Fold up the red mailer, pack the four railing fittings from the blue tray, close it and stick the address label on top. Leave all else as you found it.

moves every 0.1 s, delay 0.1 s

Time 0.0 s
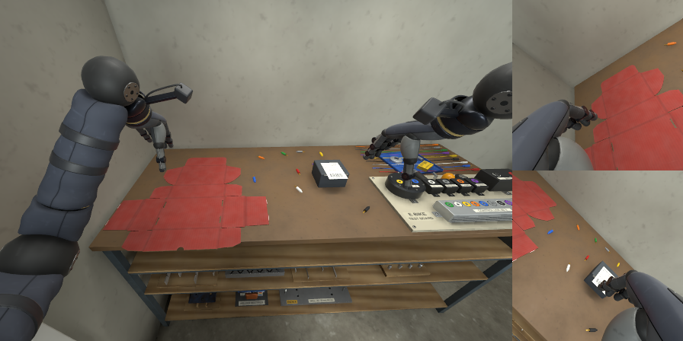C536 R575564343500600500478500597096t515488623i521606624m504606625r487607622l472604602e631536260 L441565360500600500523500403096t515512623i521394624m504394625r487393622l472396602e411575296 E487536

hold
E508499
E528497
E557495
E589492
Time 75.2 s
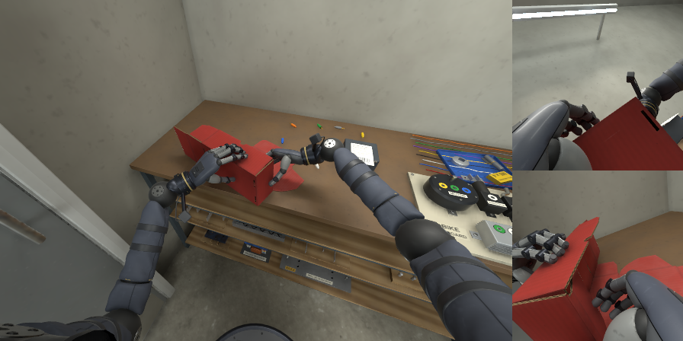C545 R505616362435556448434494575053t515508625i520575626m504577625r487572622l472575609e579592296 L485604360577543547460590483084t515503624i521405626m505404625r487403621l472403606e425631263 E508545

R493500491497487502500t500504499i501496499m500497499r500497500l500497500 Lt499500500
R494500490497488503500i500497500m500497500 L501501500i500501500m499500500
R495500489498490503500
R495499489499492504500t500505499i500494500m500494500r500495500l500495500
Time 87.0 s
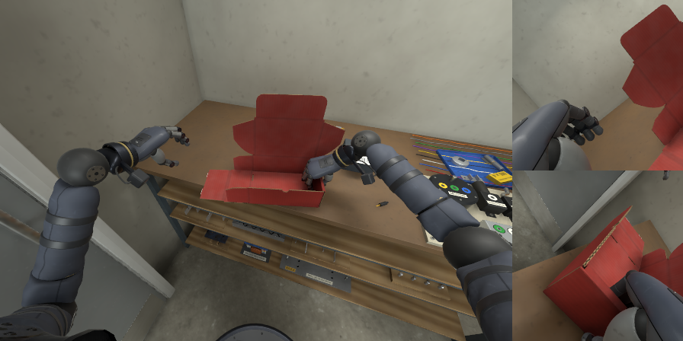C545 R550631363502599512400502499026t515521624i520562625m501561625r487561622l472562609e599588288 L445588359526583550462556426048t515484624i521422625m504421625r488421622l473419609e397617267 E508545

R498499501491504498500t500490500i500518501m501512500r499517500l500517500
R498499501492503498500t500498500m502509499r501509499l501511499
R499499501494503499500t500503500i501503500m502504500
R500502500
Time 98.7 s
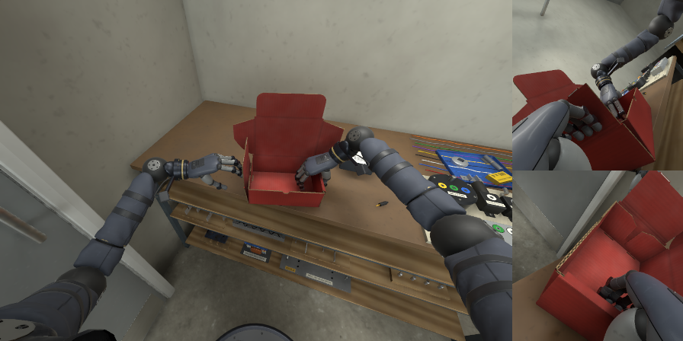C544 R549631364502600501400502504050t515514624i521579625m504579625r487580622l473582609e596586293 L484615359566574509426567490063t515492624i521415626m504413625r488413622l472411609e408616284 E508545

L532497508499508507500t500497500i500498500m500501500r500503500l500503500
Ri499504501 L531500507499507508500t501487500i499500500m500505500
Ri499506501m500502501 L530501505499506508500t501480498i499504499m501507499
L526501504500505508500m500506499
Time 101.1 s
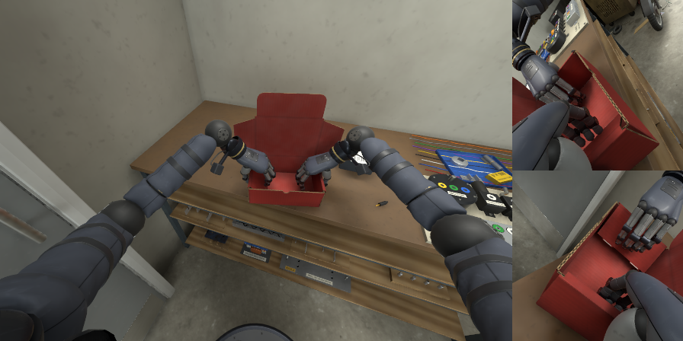C544 R549631364502600501400502504050t515514624i521579625m504580625r487580622l473582609e595586293 L500625364502598519402498518046t516484624i521423626m504423625r488425622l472423609e422598311 E508545

L498512505505502501500t500489499i499506499m500504500r500504500l500504500
Rm499502501 Lt500489498i499507499m500504499r500504500l500504500
Lt500489498i500506499m500504499
Lt500487498i500507499m500504500r500502500l500503500
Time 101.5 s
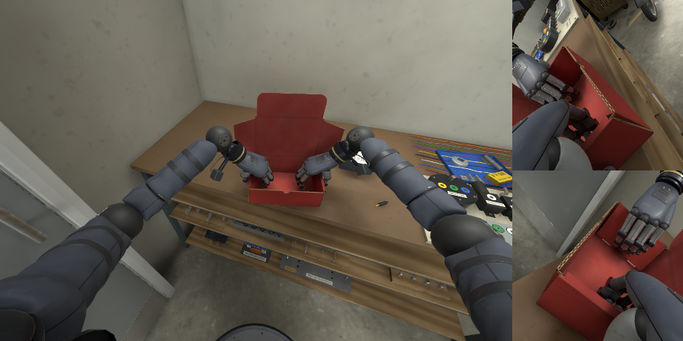C544 R549631364503600501400502504050t515514624i521579625m504580625r487580622l473582609e596586293 L499628365501597523402497520037t517479624i521427625m504428624r488430622l472428609e422599310 E508545

Lt500486498i500507499r500502500
Lt500485497i500508499m500503500r500502500l500502500
L502503502t501483497i500508499m500503500r500503500l500502500
Lt501482496i500508499m500504499l500503500
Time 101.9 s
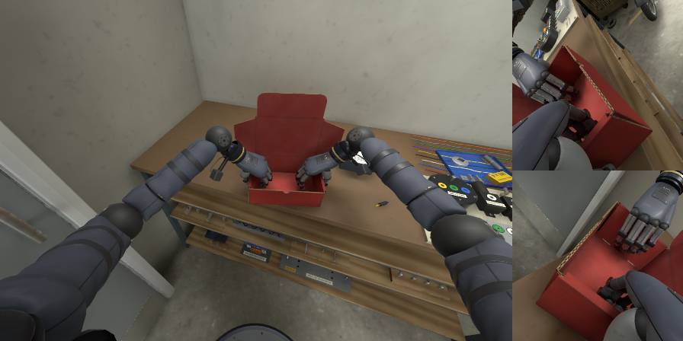C544 R549631364503600501400503504050t515514624i521579625m504579625r487580622l473582609e596586293 L499628366501597523402496519031t517477624i521431624m504432624r488432622l472430609e422599310 E508545

Lt501482496r500502500
Ri501509501 Lt500485497i499504499
L503502502500501498500t501479495i499506499m500502500
L501502501502501497500t501478494i500506498
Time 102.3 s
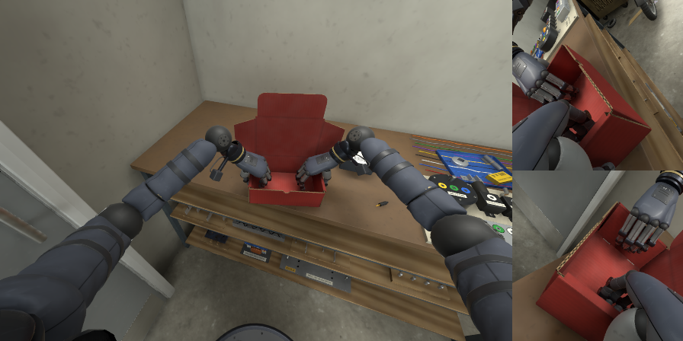C544 R549631364503600501400503504050t515514624i521579625m504579625r487580622l473582609e596586293 L499628366501597524402497520026t517475624i521434624m504435624r488434622l472432609e421599310 E508545

L500503501503502496500t501475493i500509498m500504500r500503500l500503500
L499503502504502495500t501475492i500511497m500504499
L499503502504502495500i500512497m501505499r500503500
L498503502504502495500t501476492i500514496
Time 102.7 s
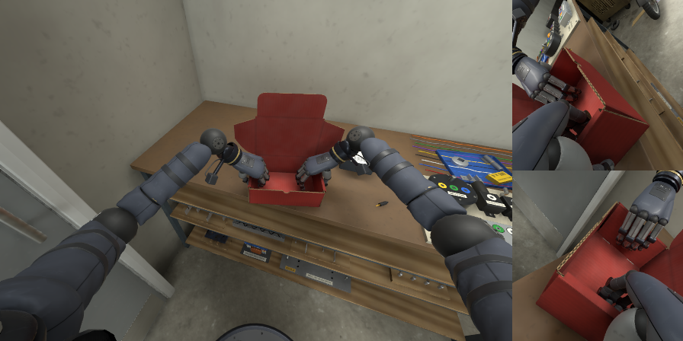C544 R549631364503600501400503504050t515514624i521579625m504580625r487580622l473582609e596586293 L497628366508595529402501522021t518471623i521434625m504437624r488437622l472435609e418601307 E508545

Ri500509501 L498503502504502495500t501476492i499514496m500505498
L497503502504502496500t501476491i499515495m500506497
Ri500509501m500501501 L497503502503502496500t501476491i499516495m500507497
L497503503503502496500t501474490i499519494m500510496r500502500l500503500
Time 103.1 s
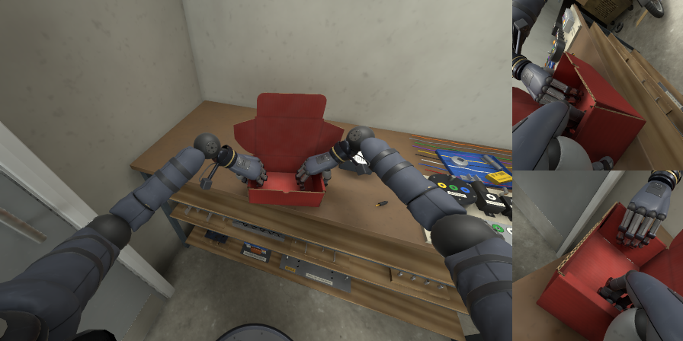C544 R549631364502600501400502504051t515514624i521579626m504580626r487580622l473582609e596586293 L496628366514593534403506525018t517467622i521434625m504437624r488438622l472435609e414603304 E508545

hold
R500514500 Lt502475490i500519494m501510496r500503500
Lt502475490i500518494m501509497l501502500
Ri501510500 Lt502475490i500515495r500502500l501502500
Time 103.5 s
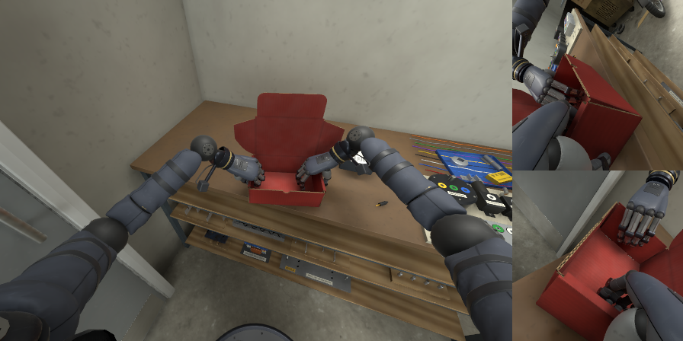C544 R549631364502600501400502504050t515514624i521579626m504580626r487580622l473582609e596586293 L495628366516592536404507526004t517462622i521443623m505444622r488441622l472438609e414604303 E508545

Rm501501500 Lt502476490m500505499r500503500l500503500
Lt502476489m500506498
Li499513495
Ri500511500 Lt502476489 E490498
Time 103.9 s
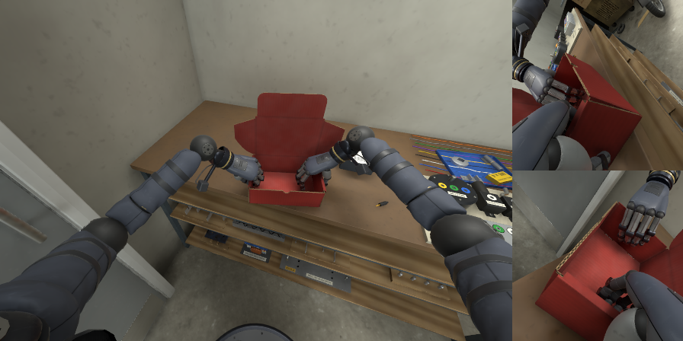C544 R549631364503600501400502504050t515514624i522578626m504579625r487580622l473582609e596586293 L495628366516592536404507526004t517462622i521443624m504444623r488443622l472441609e414604303 E508545

E465494
E433489
Rm500501501 E408485
E401483
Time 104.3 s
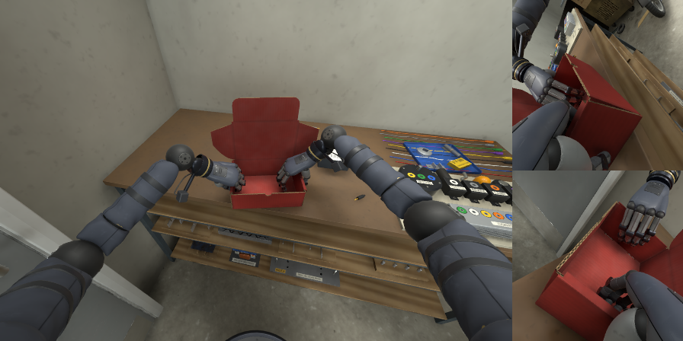C542 R519632372502600501402503482050t515514624i521579625m504580625r487580622l473582609e580587312 L466629362508592539400507504004t517462622i521443624m504444623r488444622l472441609e400604282 E495543

Ri499511500 E416486
E446491
hold
Ri500511500
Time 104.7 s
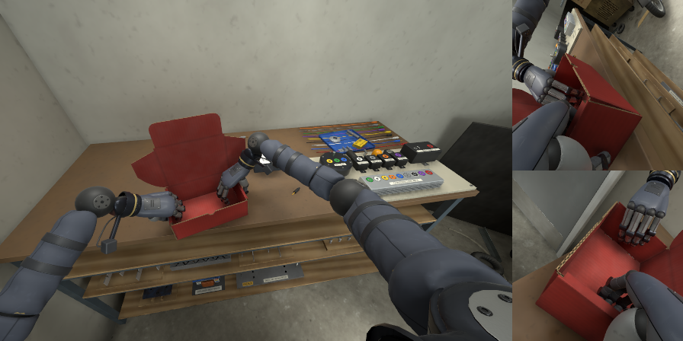C539 R477633371502600502411503455050t515514624i521580625m504579625r487580622l473582609e553588332 L430630346496592539403507475004t517462622i521443624m504444623r488444622l472441609e389605251 E479540

hold
Rm500501501
Ri500508501
Ri499506501 Lm500507496
R502509501t500497500i499508500m500505501r500503500l500503500 L501502503
R504491502 L501501503
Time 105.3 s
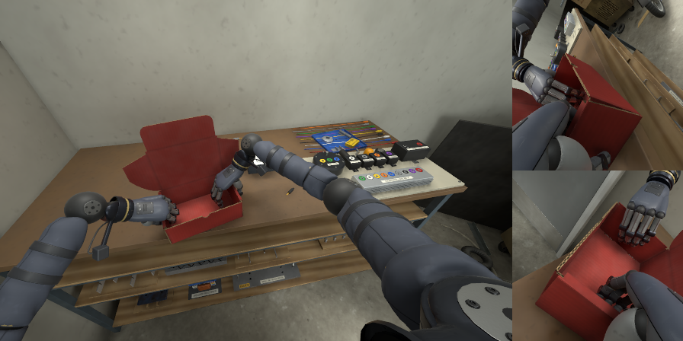C539 R476633371502600502411502454052t515514624i521583626m504579625r487580622l473582609e552588332 L428630346496592539404507474004t517462622i521443624m504445623r488444622l472441609e389605250 E478540

R505470503m500505501 L501501502500500500500
R505452504501503499500i500497500m500501499 Lt503475489i499516494m501509496r500502500l500502500
R507450502500506500500i501493500m500499499
R510458502500510500500i501493500
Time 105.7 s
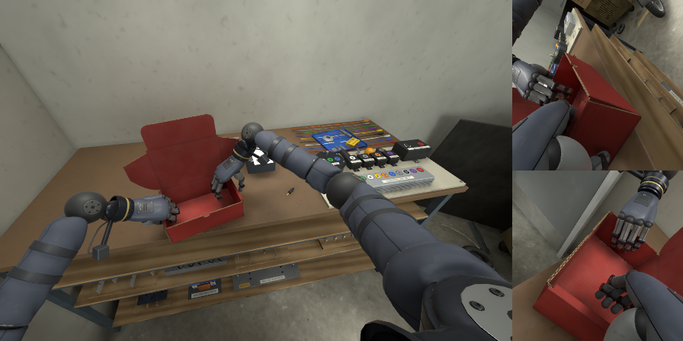C540 R478619371504600502410504456059t515511624i520588625m504584626r487582622l473585609e555581333 L429630345496592539404507474003t517461622i520442624m504444623r488444622l472442609e389605249 E478540

R514469502500513501500m500499500 L502501503500501500500i500517493m501511495r500502499l500501500
R519482502499515501500i500498500e529495497 L511499514500504500500r500506497
R523492502499516501500 L521499524500508500500
R525496502499517501500 L526500529500510500500r501503499
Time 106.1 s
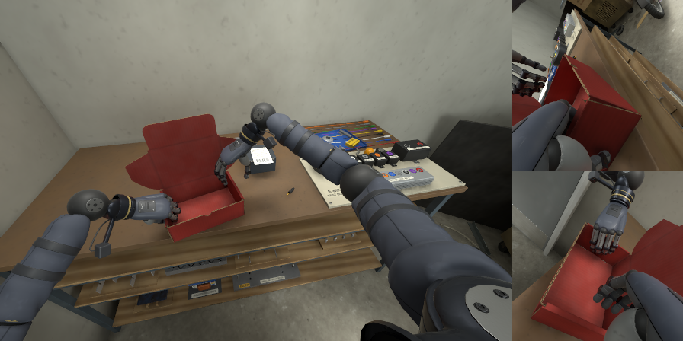C539 R485607372503600501403503475056t515511624i521583625m504582625r487582622l473585609e567579333 L432629349498592539403507479003t518461623i522442625m504445623r487447621l472444609e393604256 E478540

R526497501500517502500 L524501527500509500500t501482492i498512495m500507496r501501500
R526496501500517502500 L514501516t500494498i499503499m500502499r500499500
R525497500499517501500 Lt500501500i500499500m500499500r499499500l500499500
R522501500499515501500 L500500500501500500500t500502500i501498500m500497500r499497500l500497500
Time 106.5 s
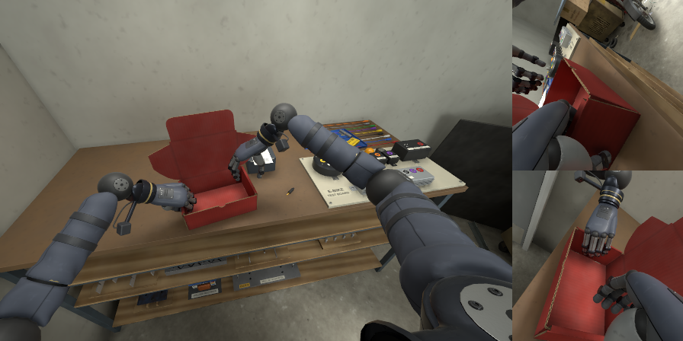C540 R496605372501600500400501500056t515511624i521582625m504582625r487582622l473585609e580580328 L440629358502592539401507488005t518462623i522441625m504444623r488446621l472444609e398602264 E478540

R518505501500512501500 L499500499t500503500i501497500m500496500r500496500l500496500
R511505501500507500500 L499499500t500505500i500496500m500495500r500494500l500494500
L500493500500499500500t498515501i500486500m500487501r500484500l499485500
L501473500498497499500t498522501i499479500m500479501r500480501l500478500
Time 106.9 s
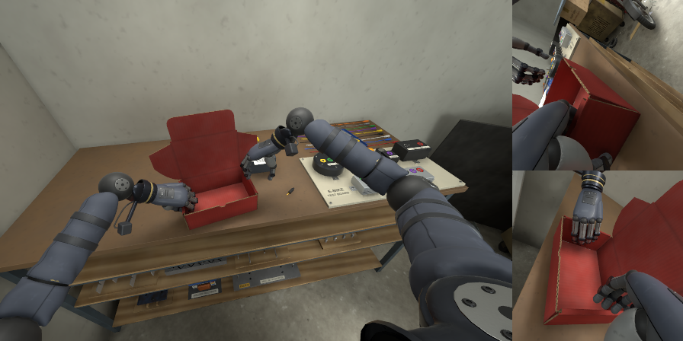C540 R502607372500600500401500515056t515511624i521582625m504582625r487582622l473585609e586580325 L440629358502592539401507488014t518467623i523437625m504439624r487441621l472438609e398601264 E478540

L501456500496494499500t498519501i499484500m500482501
L501452501494491499500m500489501r500488500l502490499
L501460500492487498500i499498500r500493500l501495499e494479511
L498476498491485497500t499502500
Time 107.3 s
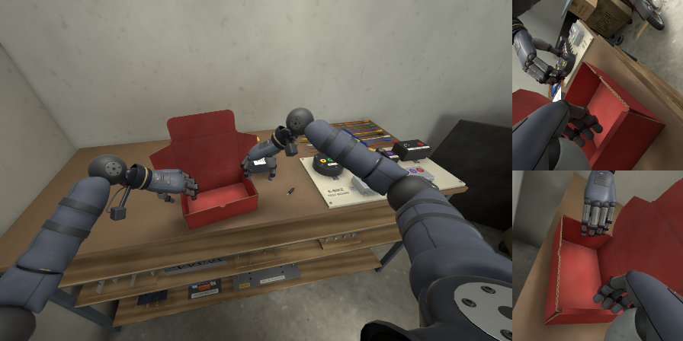C540 R502607372500600500401500515056t515511624i521582625m504582625r487582622l473585609e586580325 L440612358499594533403507477054t516487624i522419625m504419625r487420622l473417609e396593269 E478540

L495491496490485497500
L494498495490485497500
L495498495490485497500
L495498495490485497500
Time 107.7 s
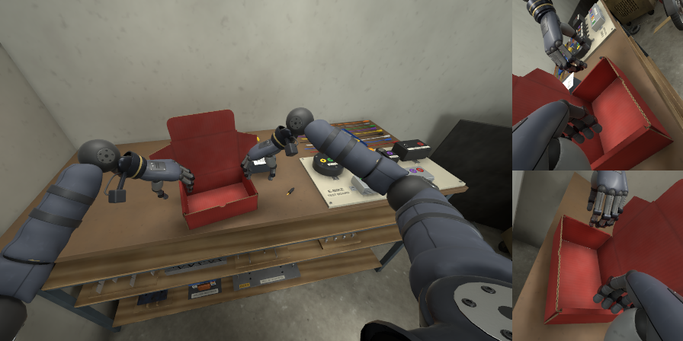C540 R502607372500600500401500515056t515511624i521582625m504582625r487582622l473585609e586580325 L438608355497598518411506455056t515489624i521418625m504418625r487418622l473415609e395591269 E478540

L495498495490484497500
L494499495490484497500
L494499496491486498500
L496499497495492499500
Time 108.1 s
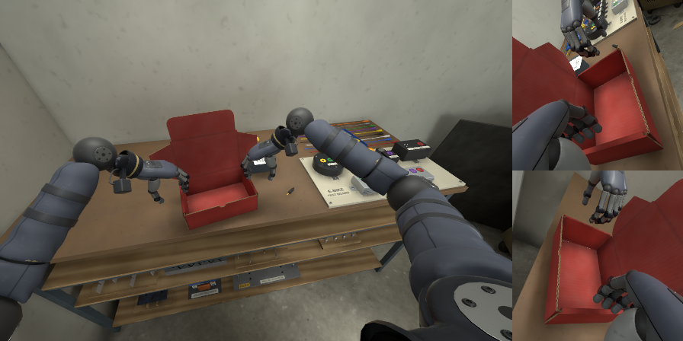C540 R502607372500600500401500515056t515511624i521582625m504582625r487582622l473585609e586580325 L436607353500600503424502435056t515489624i521418625m504418625r487418622l473415609e394590269 E478540

hold
hold
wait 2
L501500500
R501499499 L501499499
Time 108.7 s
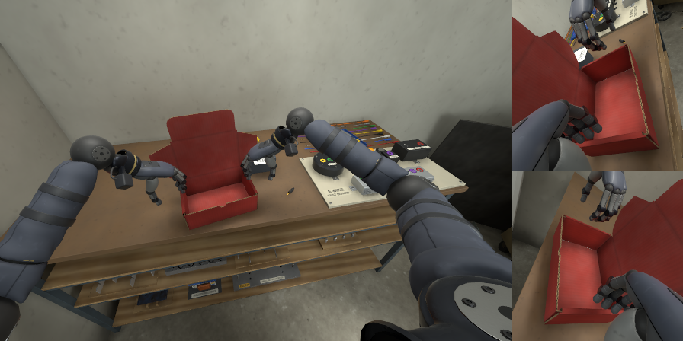C540 R502607372500600500401500515056t515511624i521582625m504582625r487582622l473585609e586580325 L436607352500600500427500432056t515489624i521418625m504418625r487418622l473415609e394590269 E478540

L501499498
hold
R500500499
hold
hold
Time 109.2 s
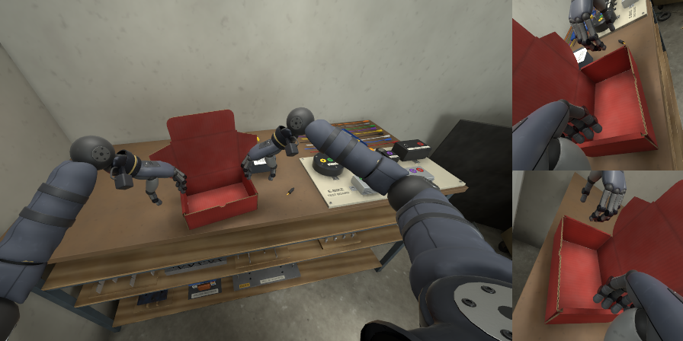C540 R502607372500600500401500515056t515511624i521582625m504582625r487582622l473585609e586580325 L436607352500600500427500432056t515489624i521418625m504418625r487418622l473415609e394590269 E478540

R499506505500498500500 L501507500500498500500
R498515511500496500500 L502517499500495500500
R498520510500496500500 L502521500500495500500
R498518506500497500500 L501518500
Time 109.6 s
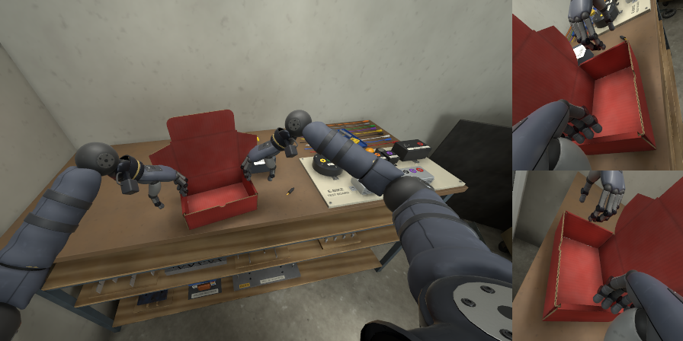C540 R502612375500600500401500511056t515511624i521582625m504582625r487582622l473585609e584582325 L436612352500600500431500428056t515489624i521418625m504418625r487418622l473415609e394593267 E478540

R500516502 L500515500m500499500
R501519500 L499520499
R501524501m500502502 L499525500m501498502
R501529502m500502503 L499529500496500501500
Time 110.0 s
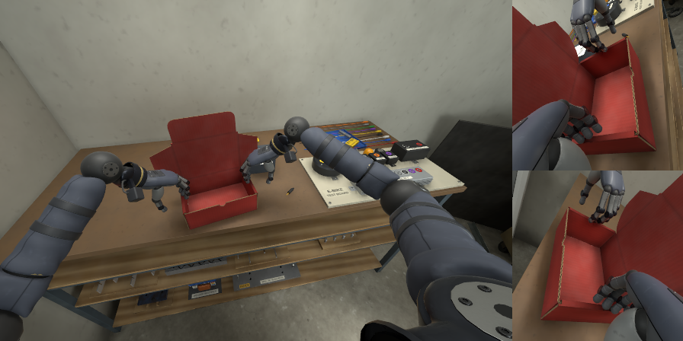C539 R501614377497600502401497510055t515511624i521582625m504580622r487582622l473585609e583584326 L437615353501600505431504428056t515489624i521418625m503419622r487418622l473415609e394596267 E478540

R502529502m500502504 L498529500m501499504
R503529502 L498529500
R503528502 Lm502499505r501499500
Rm500503506r500502501
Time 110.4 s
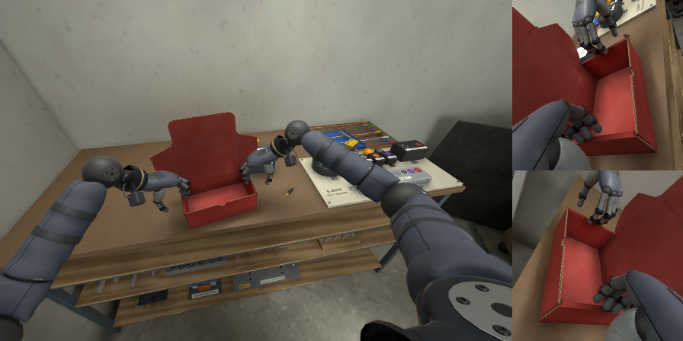C539 R500615378494600504401494510054t515511624i521582625m504579621r487582621l473585609e584585327 L437615354502600508431507428056t515489624i521418625m503419621r487418621l473415609e394597267 E478540

Rm500504507 Lm502499506
Rm500505507 Lm502498507
R503527502m500505508r500503501 L498527500
R503513502m501506508 L498512500m503497508
R504494501e498488506 L498491499
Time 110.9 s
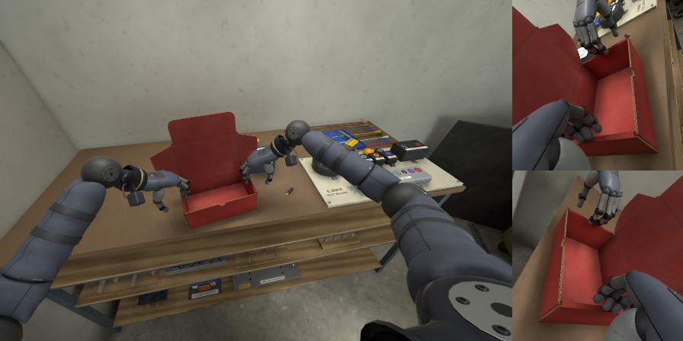C539 R501614377495600503401495510055t515511624i521582625m504580624r487584622l473585609e584585326 L436614354501600507431506427056t515489624i521418625m503419624r488417622l473415609e394596267 E478540

R506480496m501507506r500500499 L502476493m503497506
R510468488m500506503r500499499 L508465483m501498502
R516464478m500499498 L511463470499499501500m498501497
R521470471500501500500m499497496 L513470463500498500500m498500496
